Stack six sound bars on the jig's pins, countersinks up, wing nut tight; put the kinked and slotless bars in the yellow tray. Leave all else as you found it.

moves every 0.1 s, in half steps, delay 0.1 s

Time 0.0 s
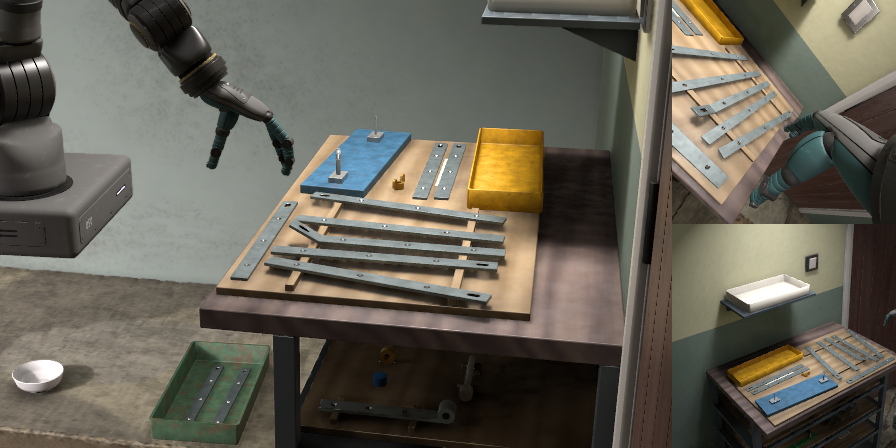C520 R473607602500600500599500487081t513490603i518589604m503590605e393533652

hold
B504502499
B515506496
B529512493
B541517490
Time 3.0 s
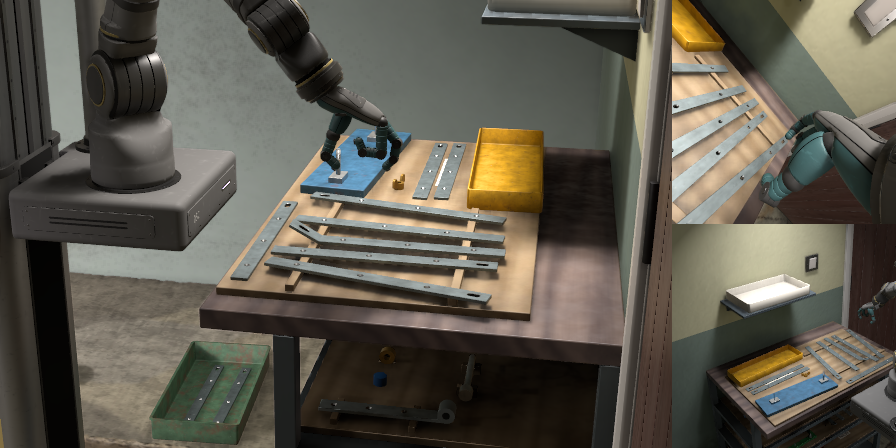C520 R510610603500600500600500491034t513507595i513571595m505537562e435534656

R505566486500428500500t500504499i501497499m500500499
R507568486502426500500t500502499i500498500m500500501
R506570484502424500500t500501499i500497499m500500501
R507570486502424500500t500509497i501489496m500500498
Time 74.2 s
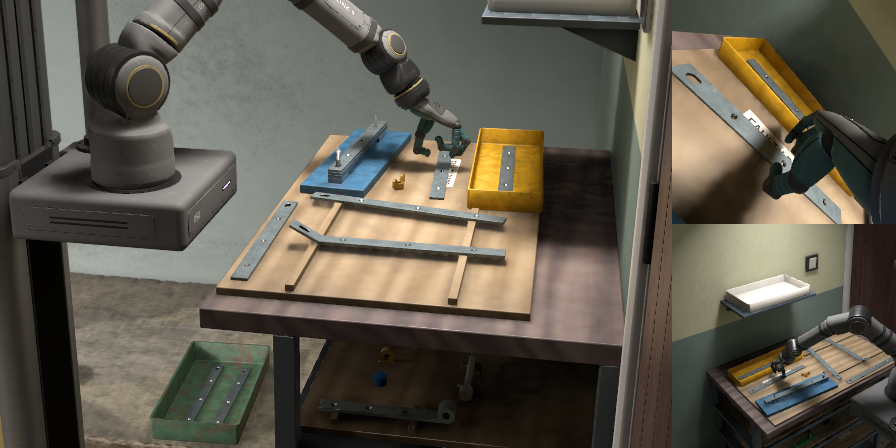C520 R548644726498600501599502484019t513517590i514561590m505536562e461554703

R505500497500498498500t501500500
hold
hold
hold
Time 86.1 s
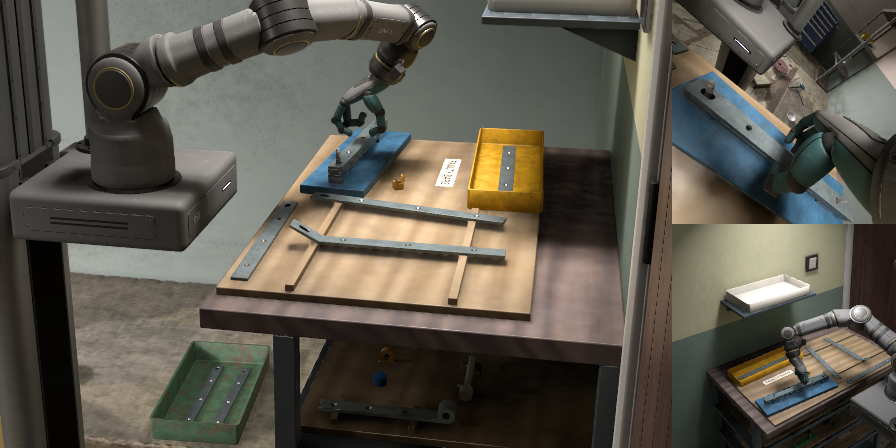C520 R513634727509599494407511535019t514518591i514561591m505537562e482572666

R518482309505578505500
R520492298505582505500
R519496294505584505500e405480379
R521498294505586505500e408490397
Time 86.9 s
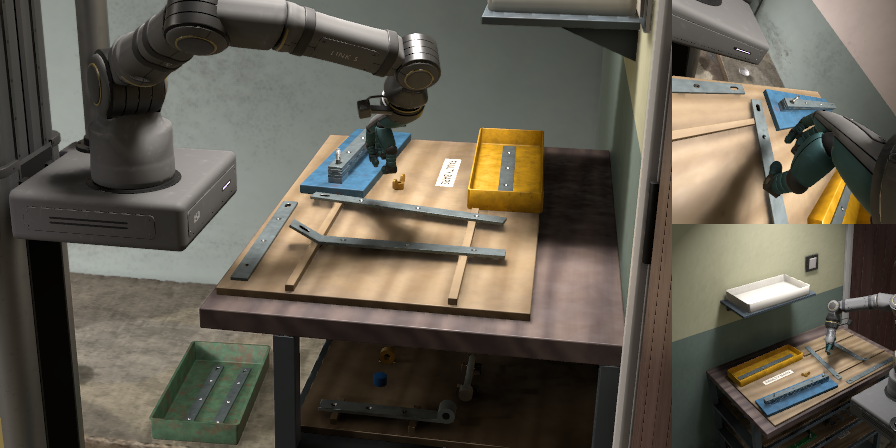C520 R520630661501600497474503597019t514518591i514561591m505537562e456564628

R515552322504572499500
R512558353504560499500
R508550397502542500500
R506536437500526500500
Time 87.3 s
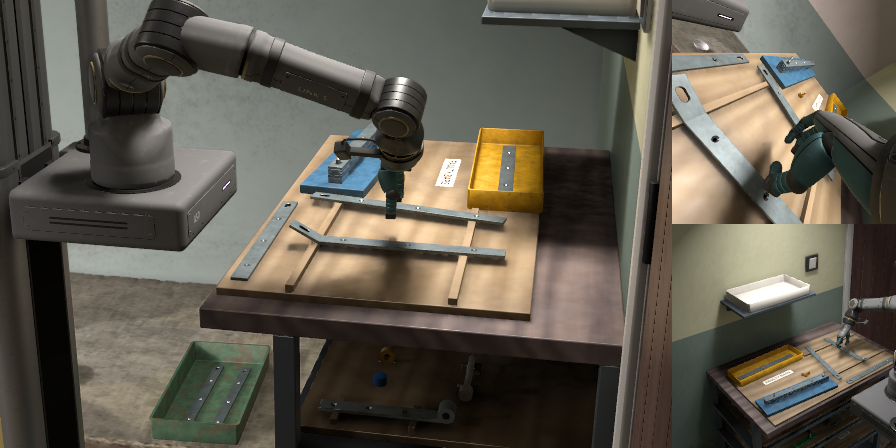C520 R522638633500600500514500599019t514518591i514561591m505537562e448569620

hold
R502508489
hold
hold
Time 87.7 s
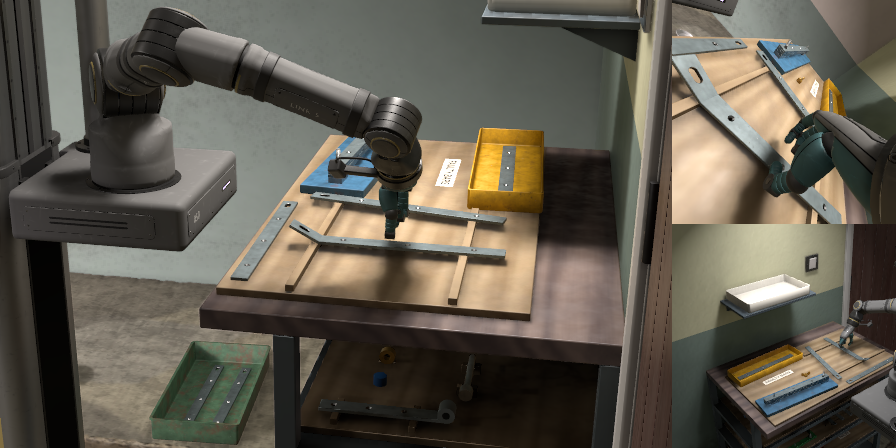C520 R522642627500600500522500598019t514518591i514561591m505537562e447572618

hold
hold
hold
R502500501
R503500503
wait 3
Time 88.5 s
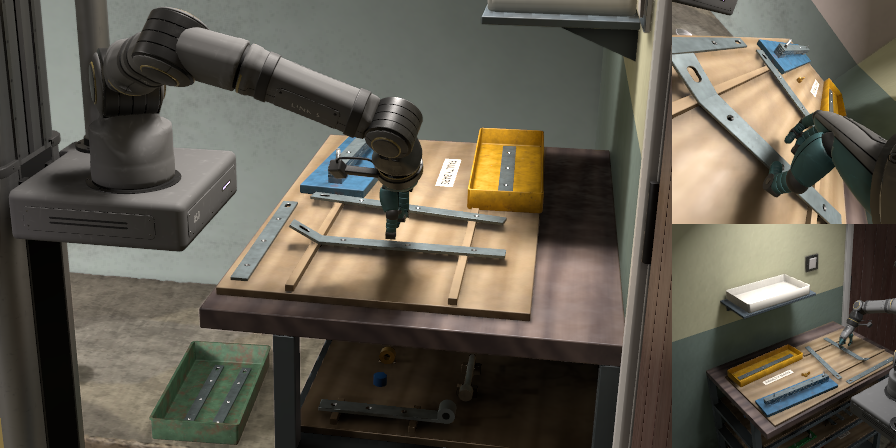C520 R523642628500600500521500598019t514518591i514561591m505537562e447572618

R500498500
hold
R500502500
R500506500
R498514499
R498524499
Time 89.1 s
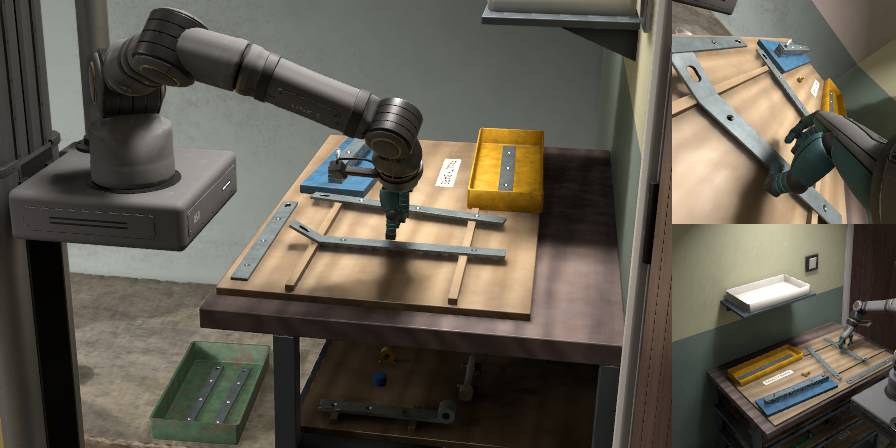C520 R523642628500600500521500598019t514518591i514561591m505537562e447572618

R498528499
R500526500
R500518500
hold
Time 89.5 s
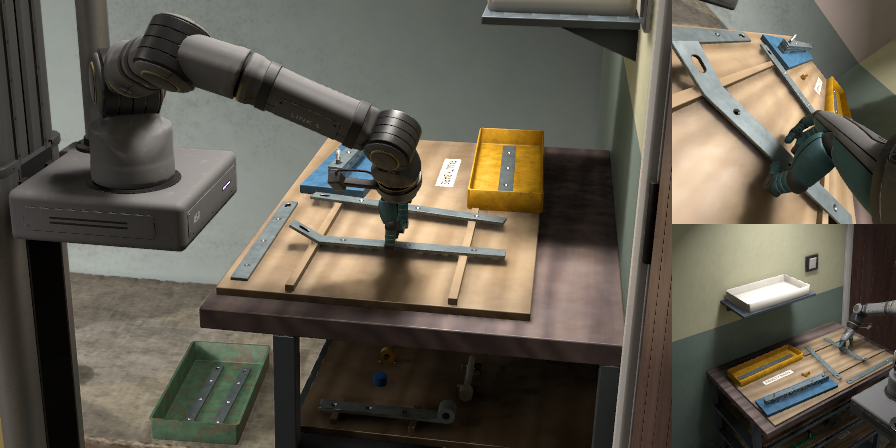C520 R522646627500600500521500598019t514518591i514561591m505537562e448574618

hold
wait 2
Rt501505500i501495501
hold
hold
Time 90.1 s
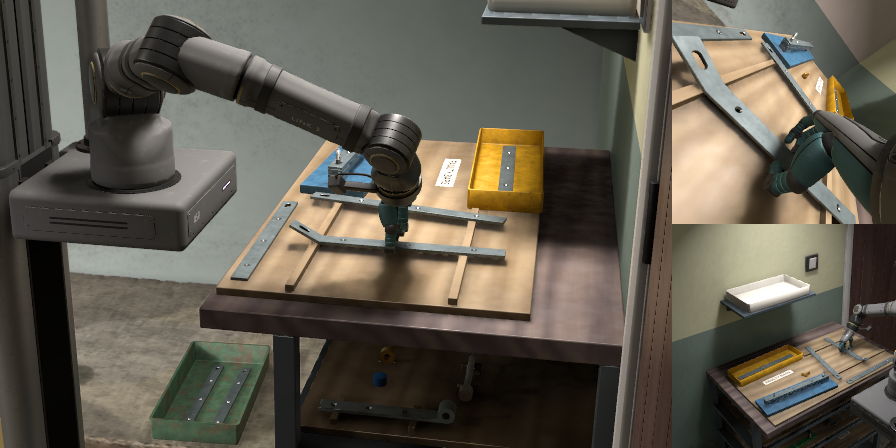C520 R522647627500600500521500598018t514518591i514560591m505537562e448574618

Ri500494500
Ri500494500
Rt499499499i500497498
Rt500504497i501495496m500500498
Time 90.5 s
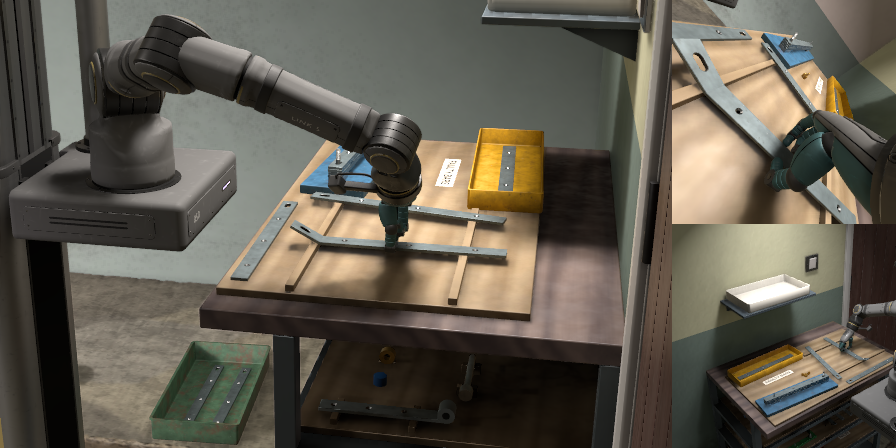C520 R522647627500600500521500598012t514521591i514555593m505537562e448574618

R500500500t501509496i502492495m500500497
Rt501506498i501495498
R500500502502500500500t501508497i501492497m500500497
Rt501508497i501491497
Rt501509496i502490496m500500497
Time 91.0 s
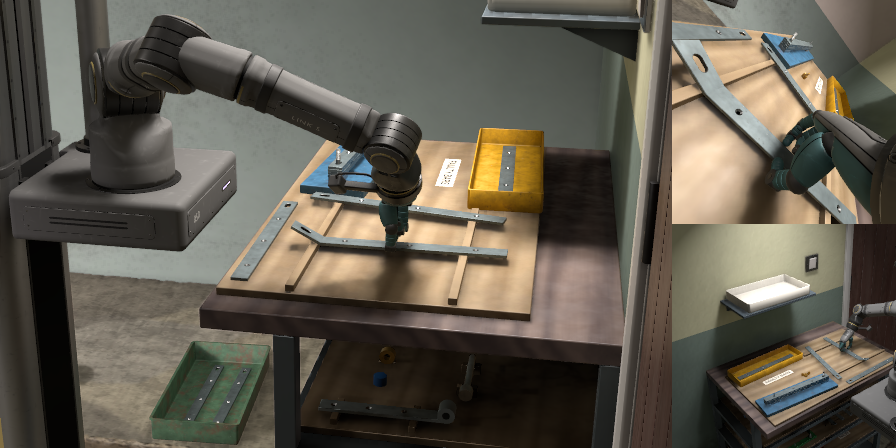C520 R522647627500600500521500598011t514522591i515555592m505537559e448574618

hold
Rt501510496i502488495m500500497
hold
Rt501511495i501487494m500500498
hold
Rm500501498
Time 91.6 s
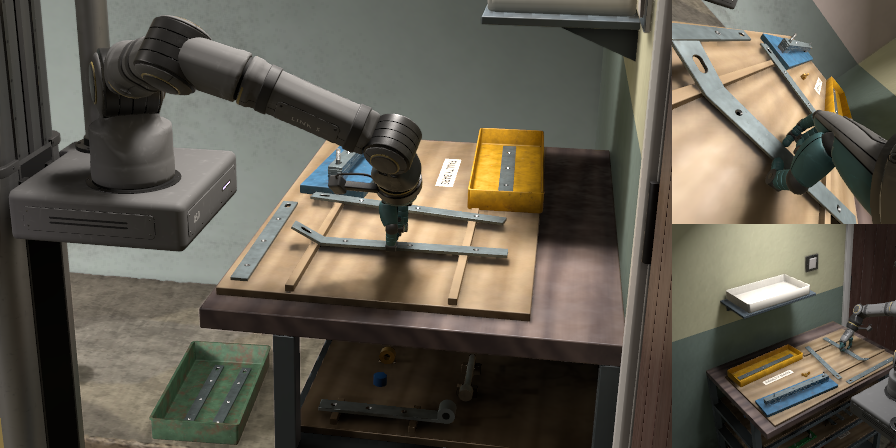C520 R523647628500600501521499598011t514522591i514555592m505537554e448575617

hold
hold
Rm500498502
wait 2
Rm500498502
Rm500498502
Rm500498502
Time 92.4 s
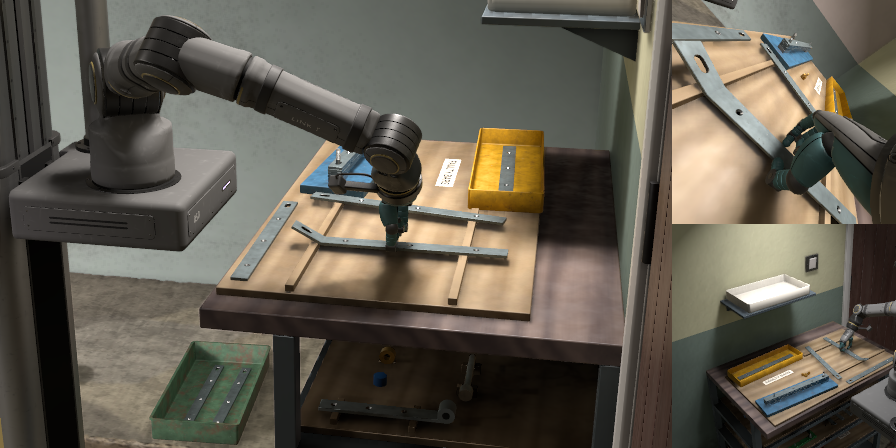C520 R523647628500600501521499598010t514522591i514555592m505535556e448575617

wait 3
R500498500
R500492500
R500480500
R500468500
R500466500
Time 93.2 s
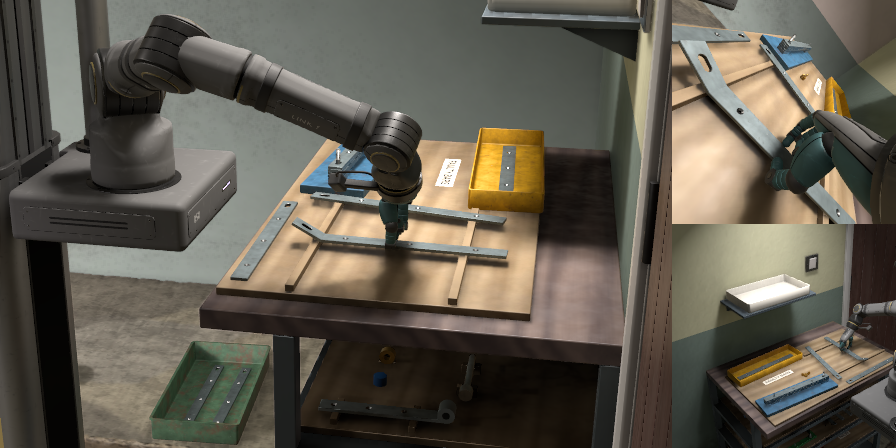C520 R523646628500600501521499598009t515522591i514554592m505533557e448574618

R500470500
hold
hold
hold
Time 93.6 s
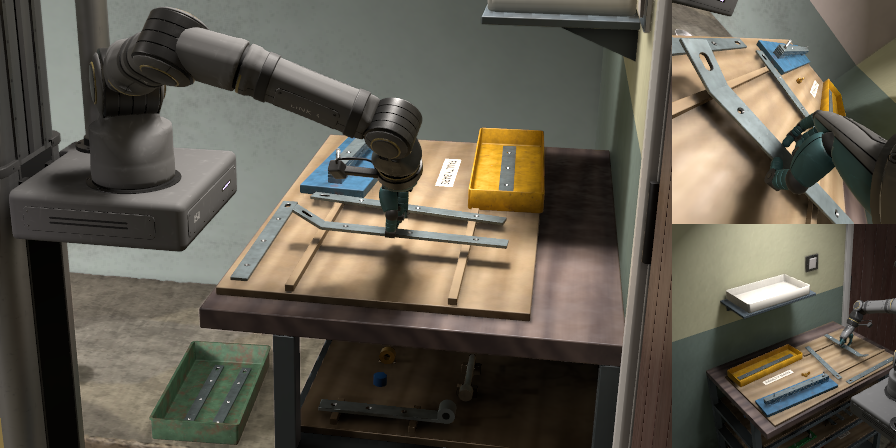C520 R523642628500600501521499598009t515522591i514554592m505533557e447572618

hold
R503494505500502500500
R508490517500508500500
R525482543500520498500
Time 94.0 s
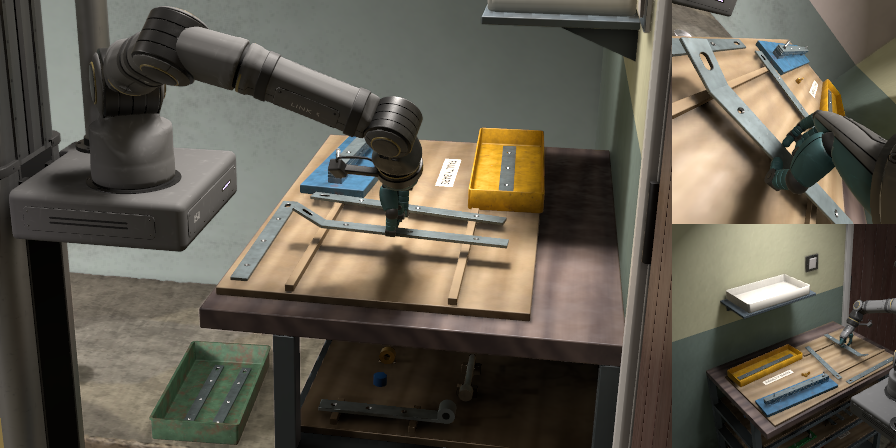C520 R523641628500600501522499598009t515522591i514554592m505533557e447572618

R542474574500534498500
R566470612498552499500e511454530
R583470643500566500500e526444549
R596476662500578500500e544436572
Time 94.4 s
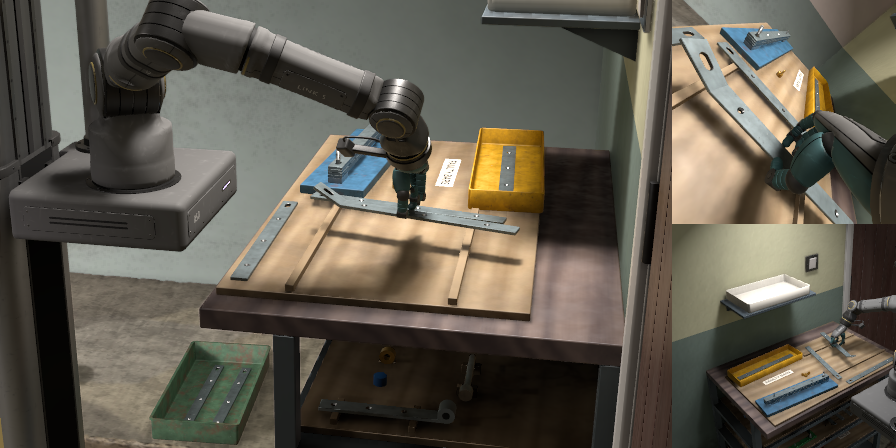C520 R530638640500600500541500591009t515522591i514554592m505533557e448567621

R601484673500582500500
R604492677500584498500
R604496679500584498500
R603494675499584496500e578460683
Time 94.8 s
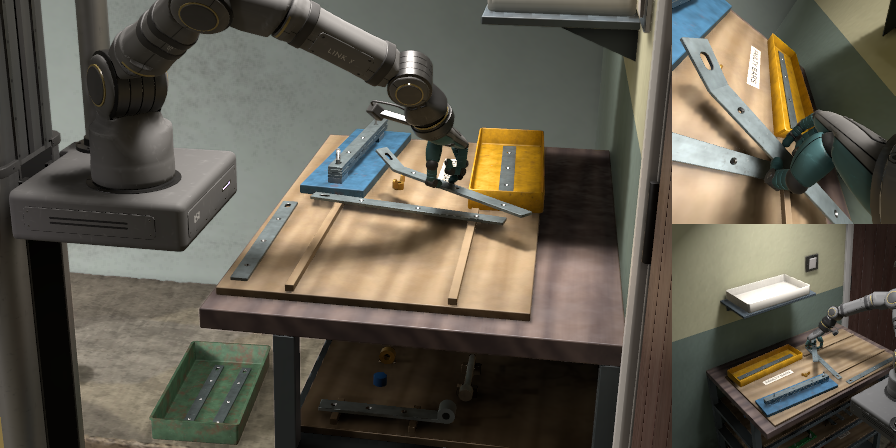C520 R547636668498600499577502564009t515522591i514554592m505533557e457557635

R603490673501582496500e571484695
R602488671501580494500e562512701
R602488669499578494500e554546701
R592494653499572494500
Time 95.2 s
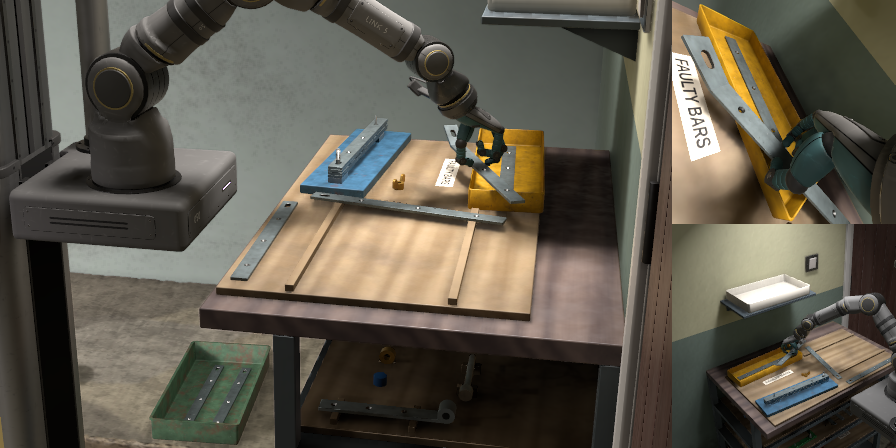C520 R563637695497600500597503523009t515522591i514554592m505533557e470554664

R579498633497562495500
R554502598497544495500
R534504564497528495500
R516502533
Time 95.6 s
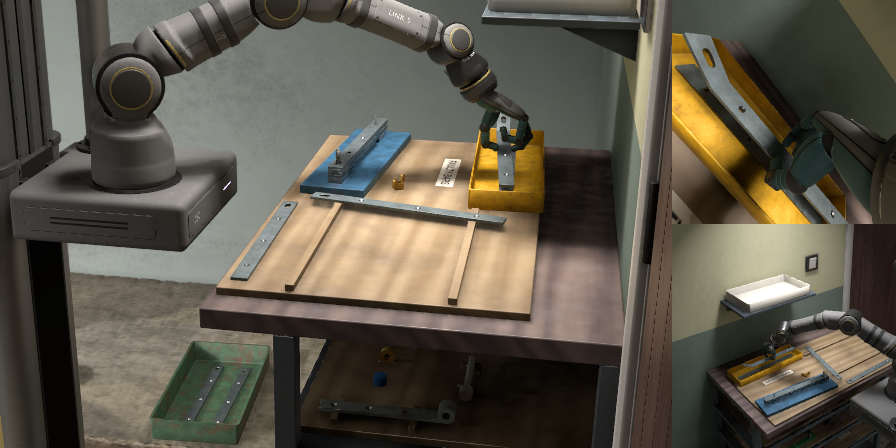C520 R575637713498600499600502493009t515522591i514554592m505533557e478567689

hold
hold
hold
hold
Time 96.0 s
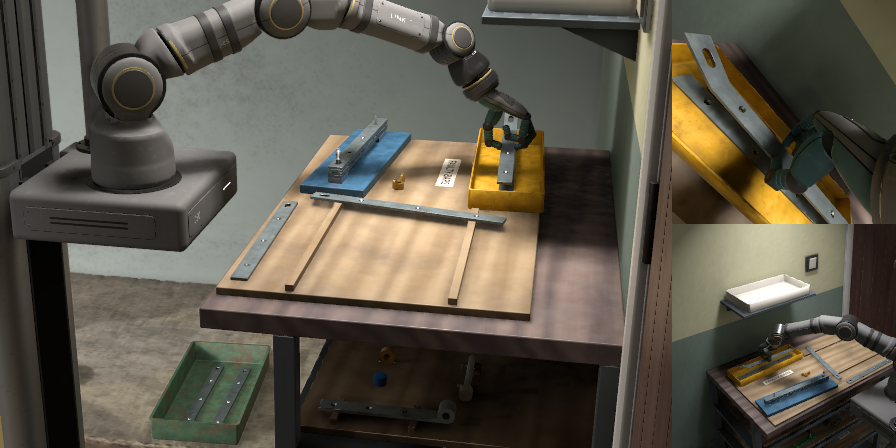C520 R577638718500600499599500487009t515522591i514554592m505533557e479571693

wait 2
R499496494
hold
R499496494
hold
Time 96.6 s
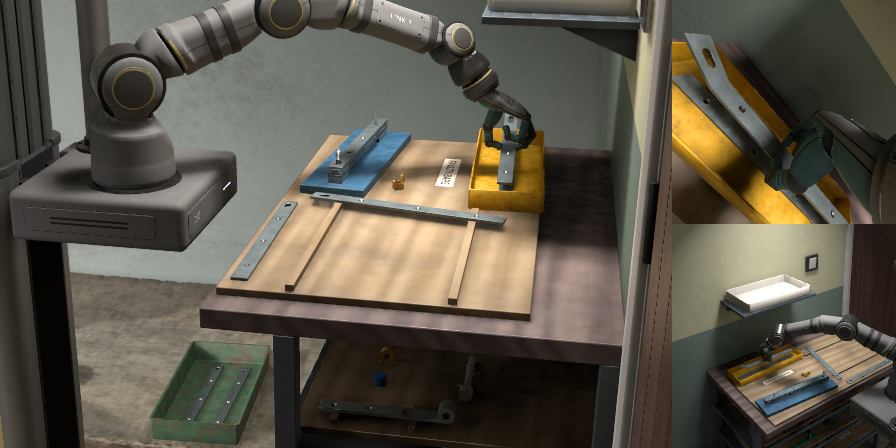C520 R577638717500600498599500487009t515522591i514554592m505533557e479571693

hold
R500498498498500500500
R498500499496500501500
R498508500494500501500
R498516500
R500526498496500501500
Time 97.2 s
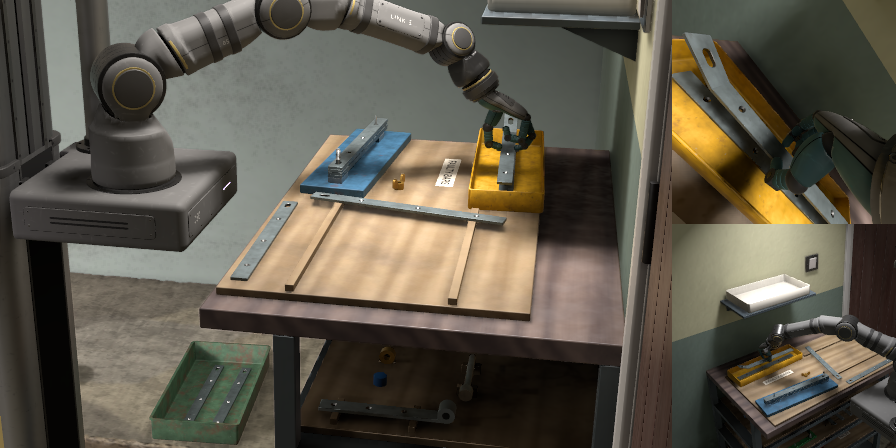C520 R577639717499600497599500487009t515522591i514554592m505533557e479572694

R500528498
R500530498
R500526498
R500518498
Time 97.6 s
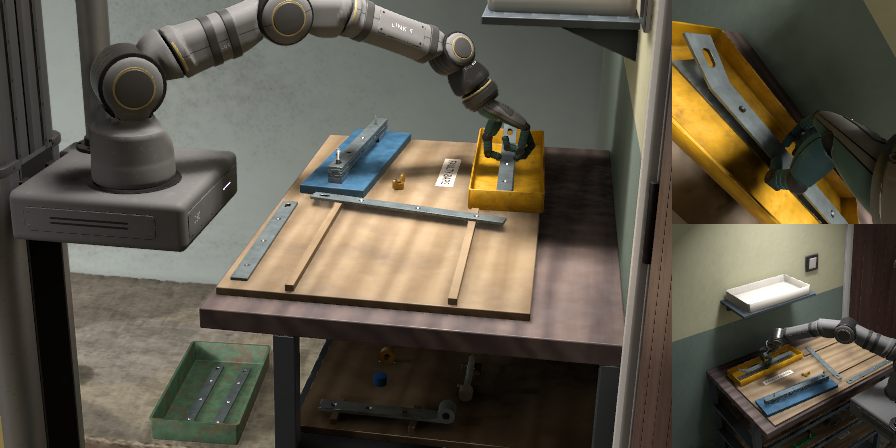C520 R577643717499600495599500487009t515522591i514554592m505533557e480575695

R500510498
R498504499
hold
hold
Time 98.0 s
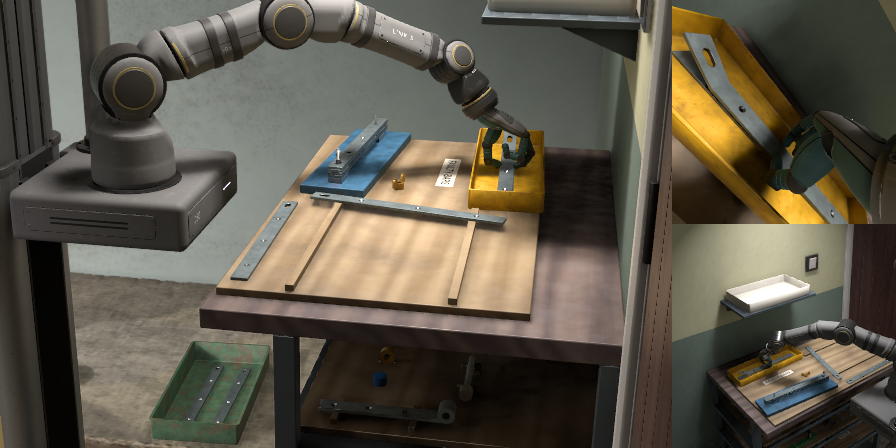C520 R577646717499600495599500487009t515522591i514554592m505533557e480576695

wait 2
R500498498t500509496i502490496m500498501
Rt500503499i501497499m500499500
Rt500499500i500501500m500501500
Rt500498500i500502500m500501499
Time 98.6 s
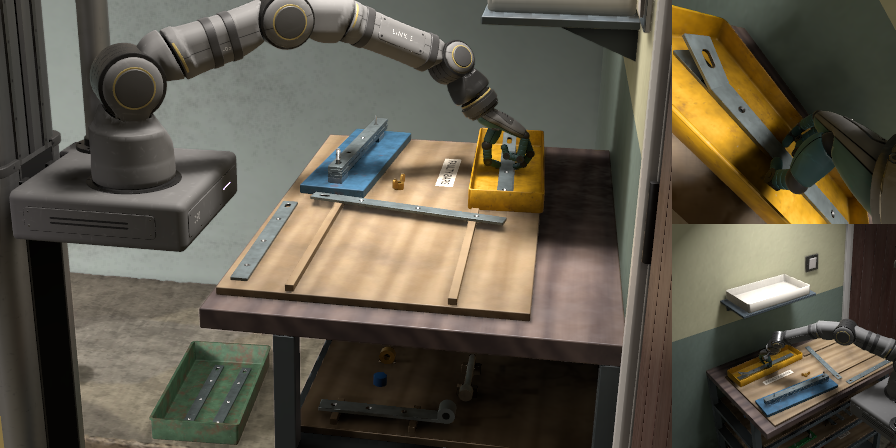C520 R577646717499600495599500487009t515522591i515554593m505532558e480576695

Rt499497500i499503500
Rt499495500i499507499m500501502
Rt499497499m500502503
Rm500502504
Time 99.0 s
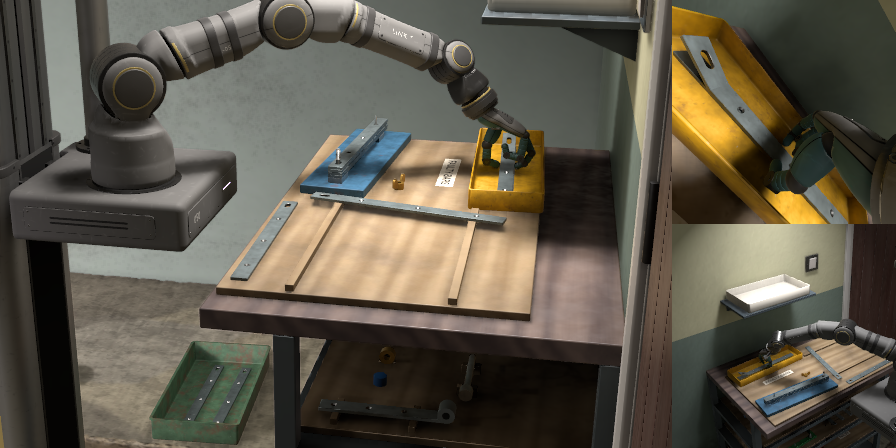C520 R577646717499600495599500487014t514519591i514557592m505533557e480576695

Rm500502503
Rm500502502
hold
R500498498m500501501
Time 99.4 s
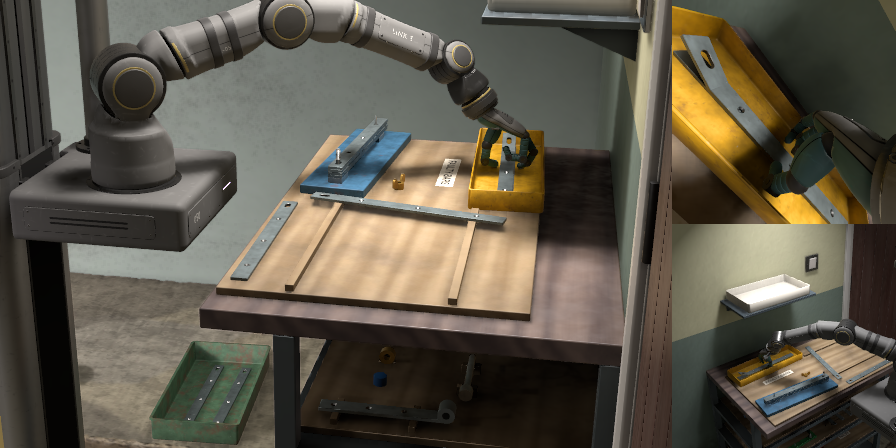C520 R577646717499600495599500487019t514517590i514562592m505536561e480576695

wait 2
R500490498
R497480497500498500500
R491462490500494500500
R483448479502486500500
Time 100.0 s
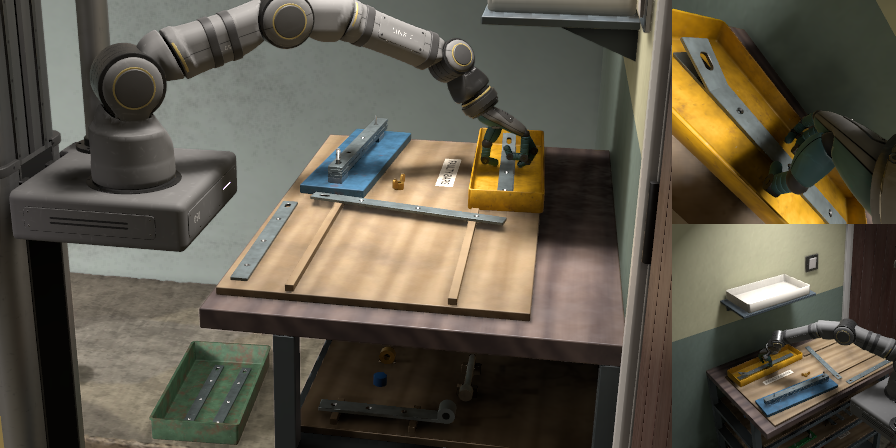C520 R577645717499600495599500487019t514517590i514562592m505537562e480575695

R460446454502468500500
R435456427502450501500
R409474402502430501500
R393488388504418501500
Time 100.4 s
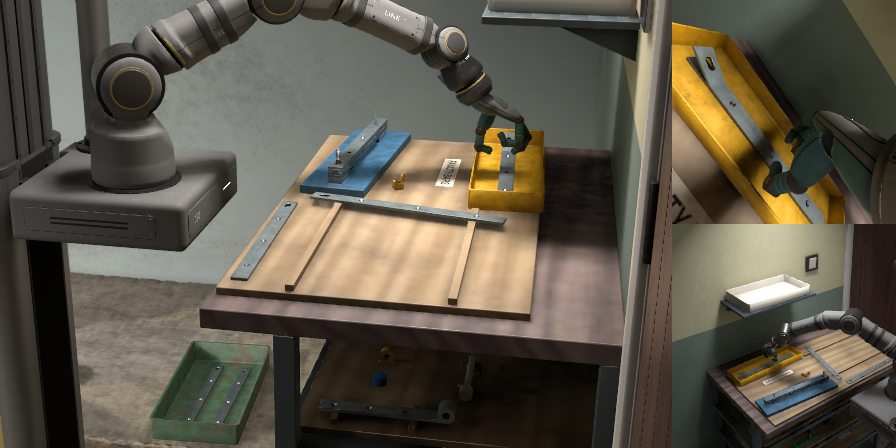C520 R572638712500600496600500502019t514517590i514562592m505537562e476563688

R384494382504410501500e443444310
R381492378504406501500e434474308
R380492376504404501500e427502314
R379494372506400501500e423526323
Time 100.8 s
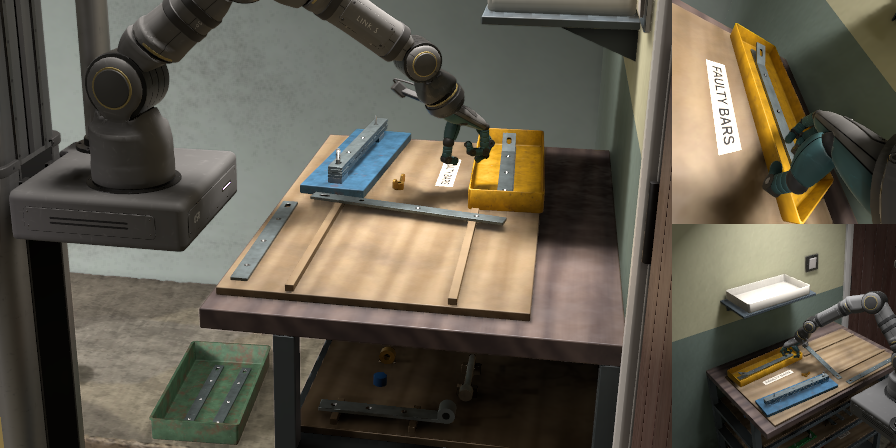C520 R554637693499600497588502547019t514517590i514562592m505537562e467551660

R389502380506406501500e429542350
R403514396506418501500
R428524421506440501500
R453524448504462501500
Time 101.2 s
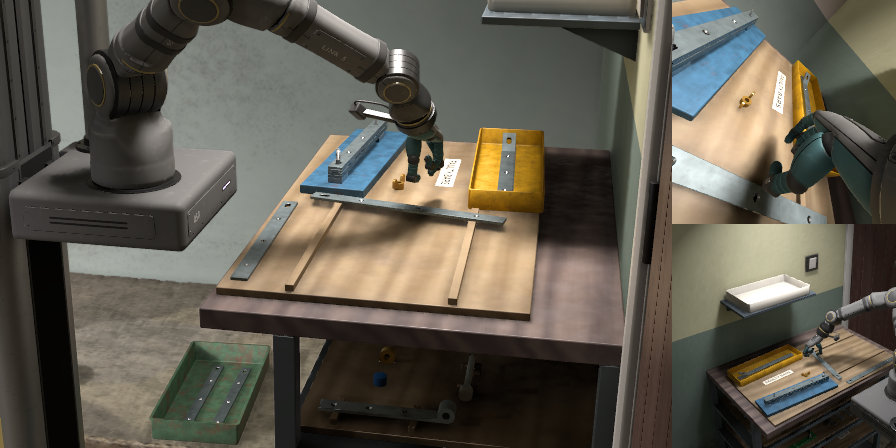C520 R535638674500600498554501584019t514517590i514562592m505537562e456556635

R475518471502478501500
R489510486
hold
hold
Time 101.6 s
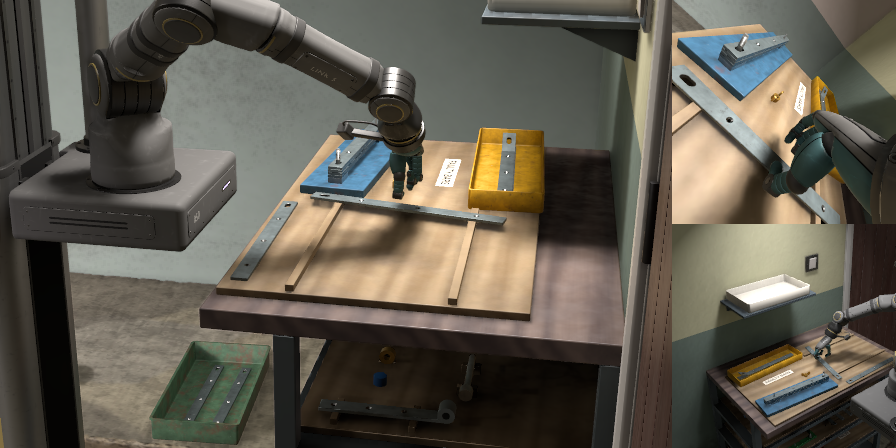C520 R529641668500600500538500592019t514517590i514562592m505537562e453560629

hold
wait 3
R502500501
hold
hold
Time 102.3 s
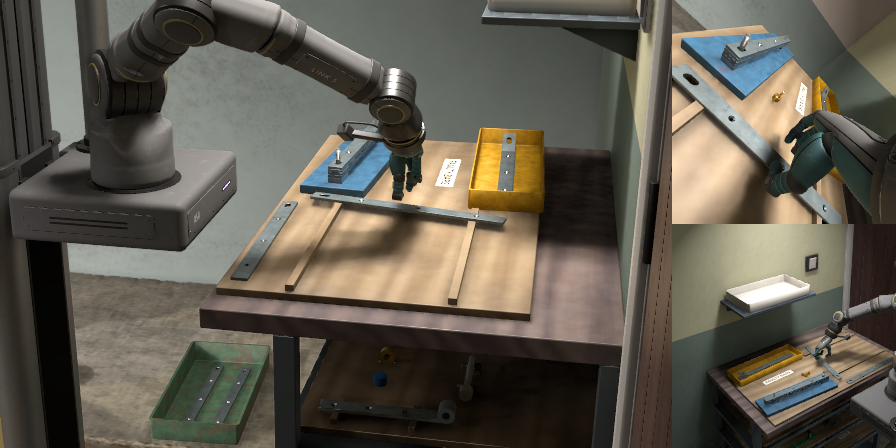C520 R529641668500600500538500593019t514517590i514562592m505537562e453560629

hold
R500500500
R500504500
R500510500
R500520500500502500500
R500528500
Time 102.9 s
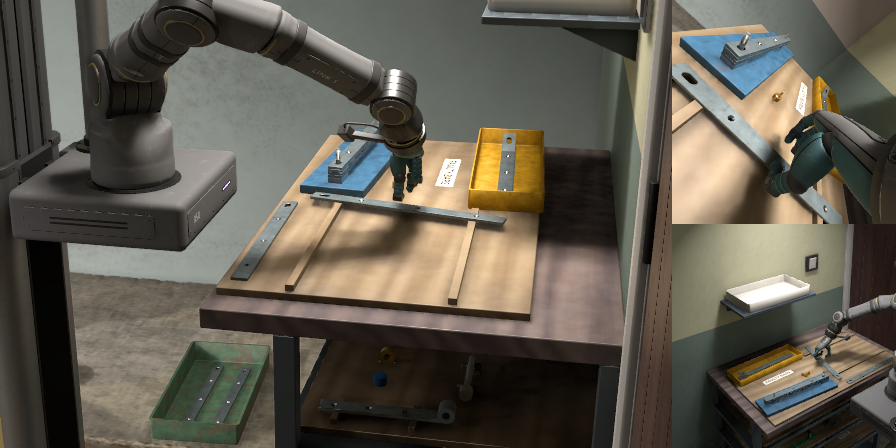C520 R529642668500600500538500593019t514517590i514562592m505537562e453561629

R498528499
R500522498
R500514498
hold
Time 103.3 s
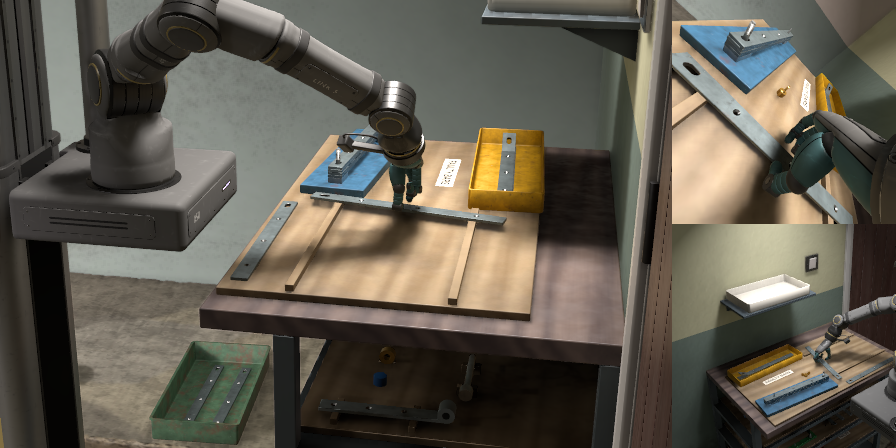C520 R529646668500600500539500592019t514517590i514562592m505537562e454562628

R500502500
hold
hold
Rt500505500i500495500
hold
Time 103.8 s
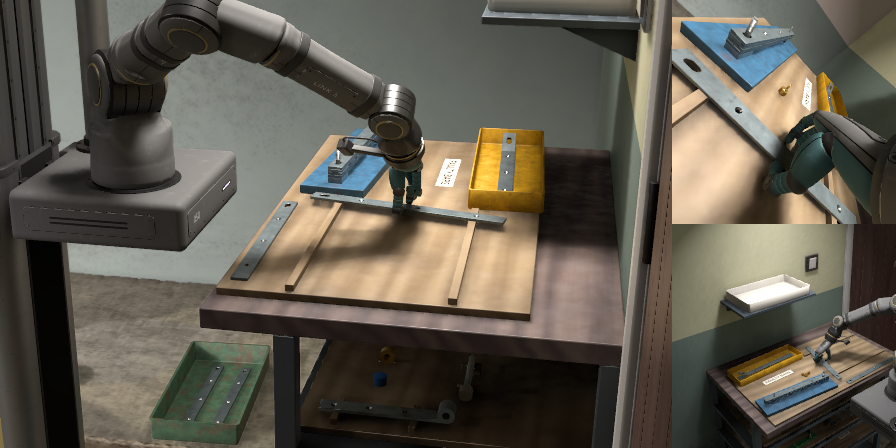C520 R529647668500600500539500592019t514517590i514562592m505537562e455563628

Ri500495500
Rt500501500i500495500
Rt500497500i501495500
Rt500498500i500499500
Rt500503499i500497498m500500499
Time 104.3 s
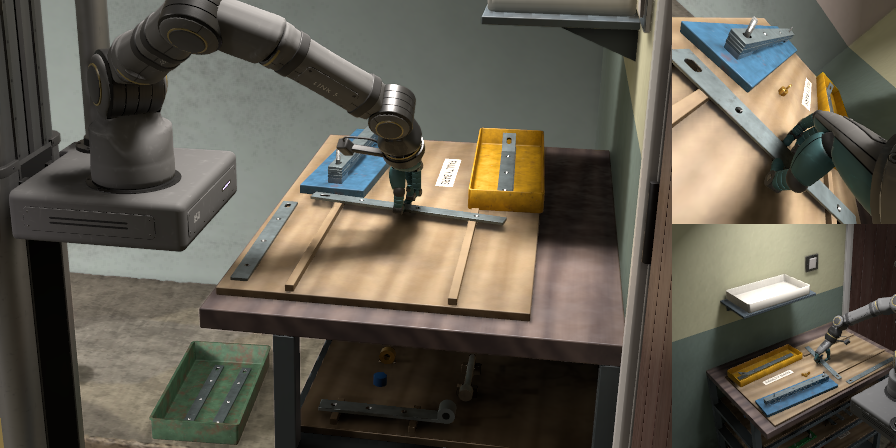C520 R529647668500600500539500592013t514520590i515555592m505537562e455563628

Rt500509498i501493496m500500497
Rt501511496i502490494
Ri502490495m500500497
Rt501512496i502488495m500500497
hold
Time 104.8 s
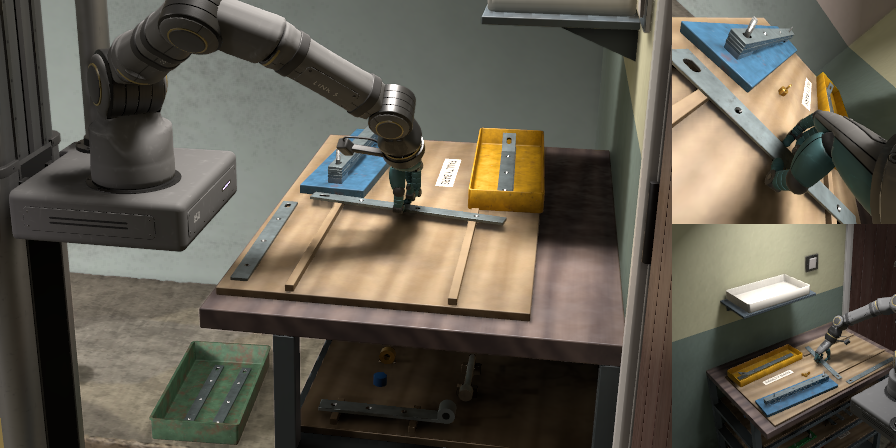C520 R529647668500600500539500592011t514522590i515554591m505537559e455563628

Rm500496499
Rt501511495
hold
Rm499497501
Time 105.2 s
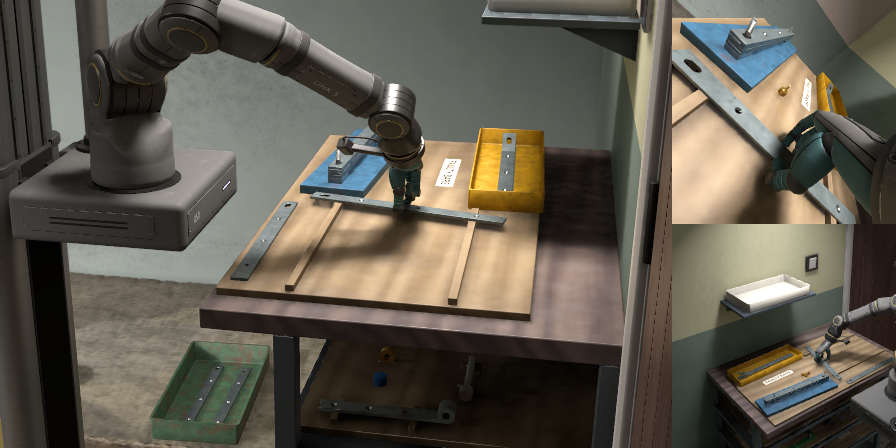C520 R529647668500600500539500592009t514522591i514554592m505533557e455563628

Rm499498502
Rm500498502
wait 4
R500496500
R500490500
R500478500
R500466500
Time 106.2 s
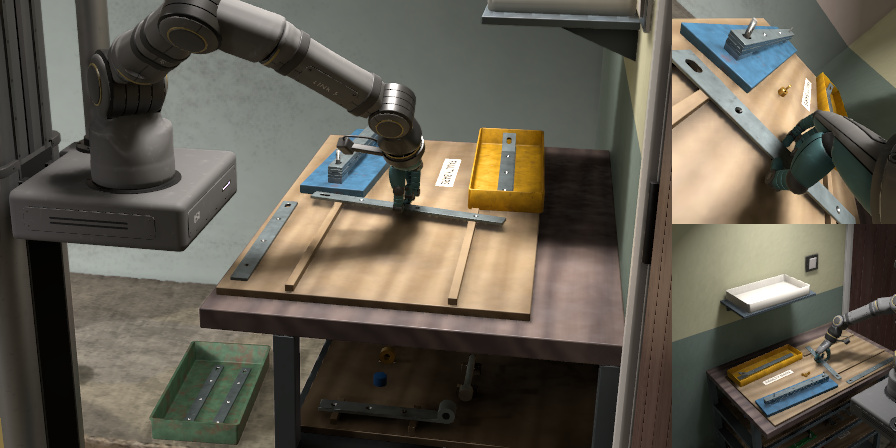C520 R529647668500600500539500592008t514522591i514554592m505531560e455563628

R500466500
R502470500
hold
hold
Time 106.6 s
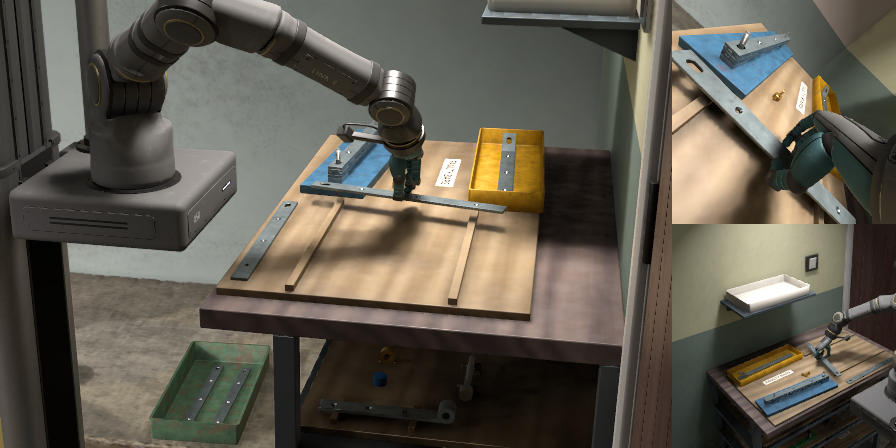C520 R529642668500600500539500592008t514522591i514554592m505531560e453560629

hold
hold
R499494502500496500500
R496490509500492500500
R492478529500478500500
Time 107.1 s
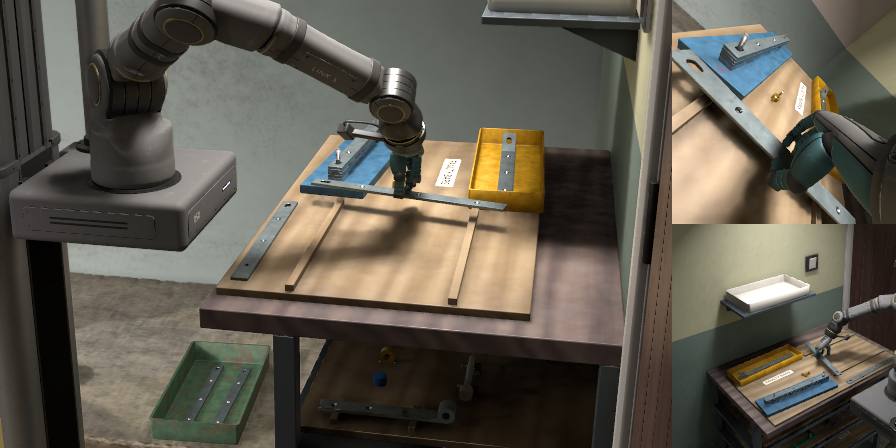C520 R529641668500600500539500592008t514522591i514554592m505531560e453560629

R487464550498462500500
R480452579498442500500
R472446599499426502500
R468446617499412502500
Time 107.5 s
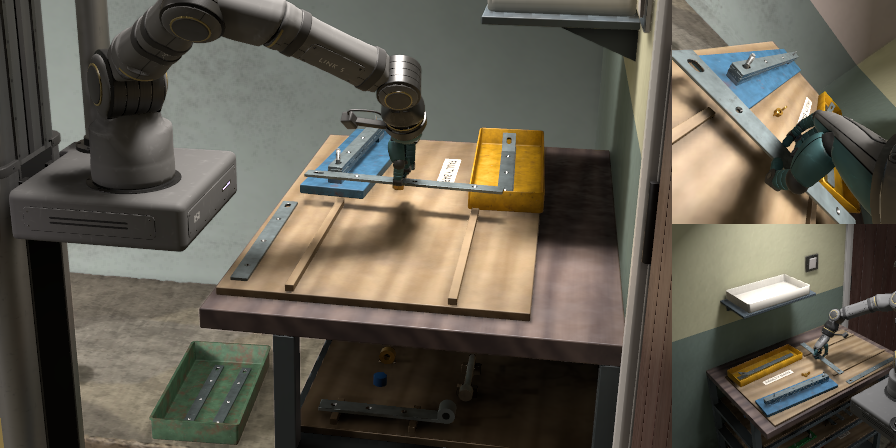C520 R527637675500600500521501598008t515522591i514554592m505531560e455559631

R466452625499406502500
R465466630499402502500
R463478630499402502500
R463488630498402500500
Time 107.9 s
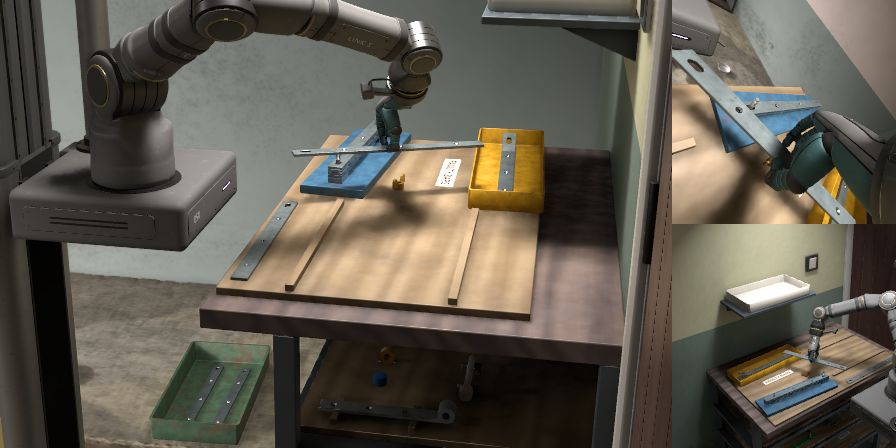C520 R522629694499600498471502596008t515522591i514554592m505531560e465561639

R463494630498402500500
R463496628498404500500
R465500621498410500500
R470504606498422499500
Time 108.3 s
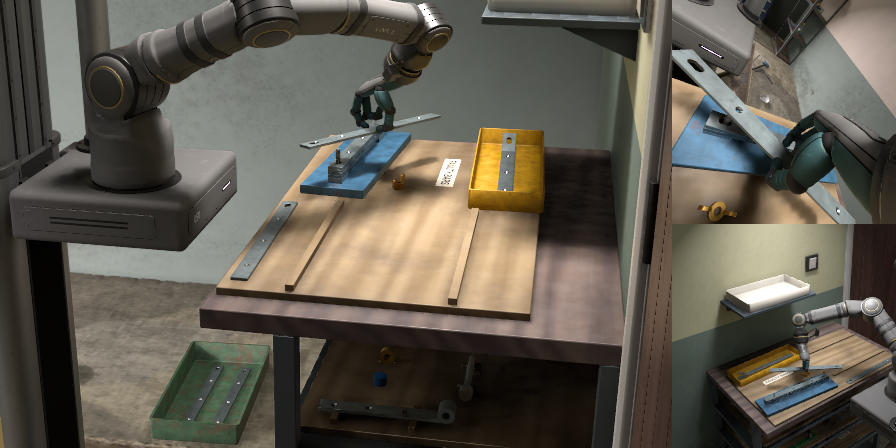C520 R517628716500600496425502566008t515522591i514554592m505531560e477567655

R475510586498436499500
R481512558500456498500
R487510534500474500500
R493506514500488500500
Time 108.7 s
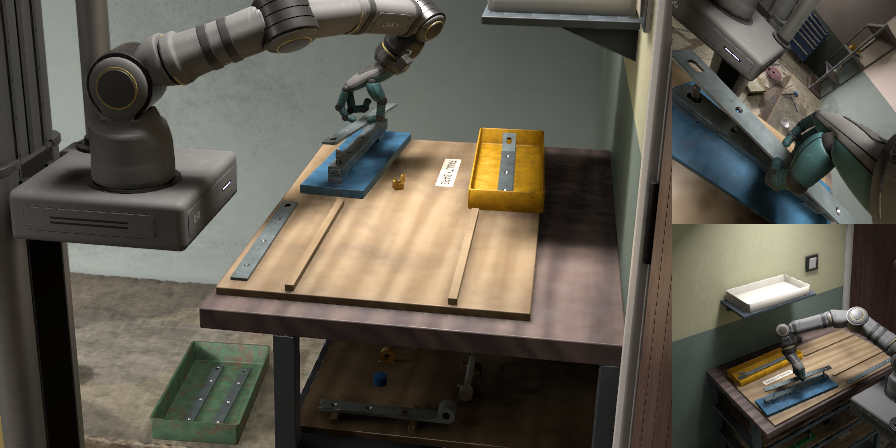C520 R513630731502600495405503532008t515522591i514554592m505531560e483573673

hold
R500498500
hold
hold
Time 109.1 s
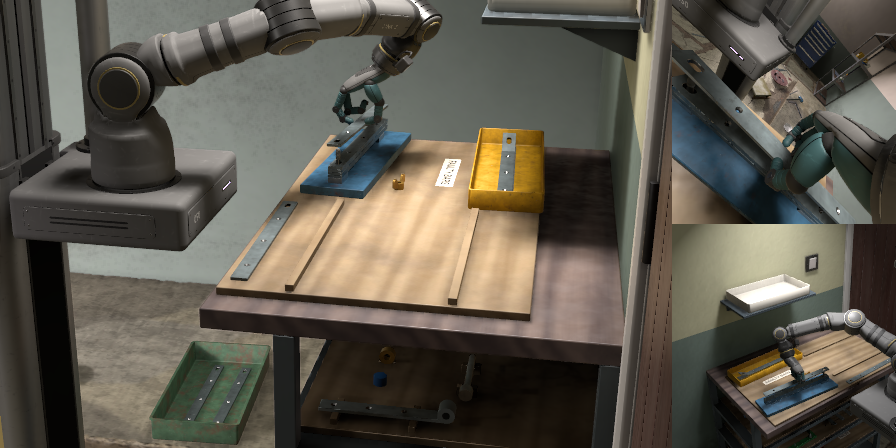C520 R512631733502600495404503527008t515522591i514554592m505531560e483574675

hold
hold
hold
R499496496
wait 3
R500498498
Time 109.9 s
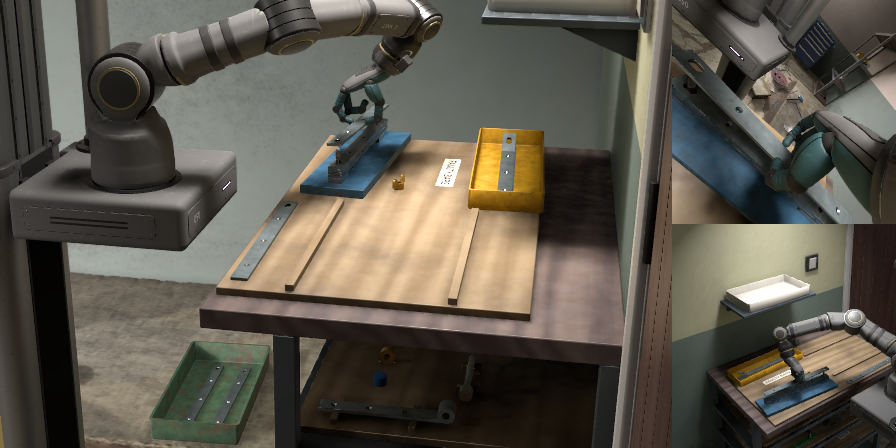C520 R512631733502600495404503527008t515522591i514554592m505531560e483574675

R500502498502498501500
R500504498
R500506498
R500506498
R500506498
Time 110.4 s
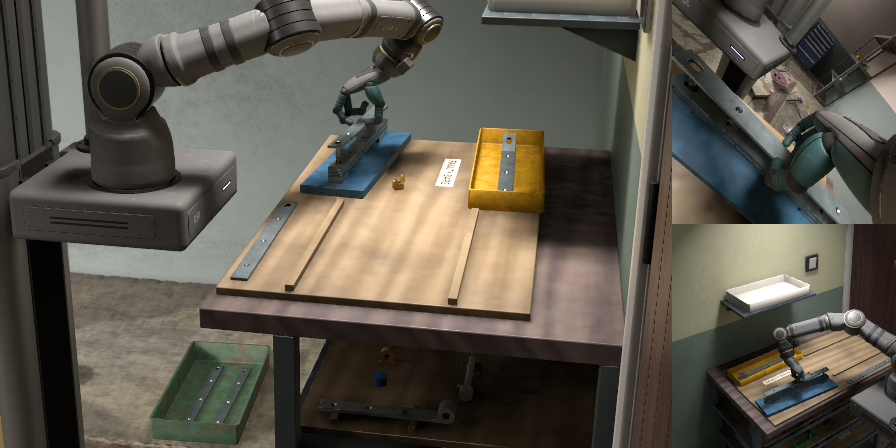C520 R512632733502600496404502526008t515522591i514554592m505531560e483574675

R500510498502500500500
R500518498504500499500
R500522498
R500524498504498499500
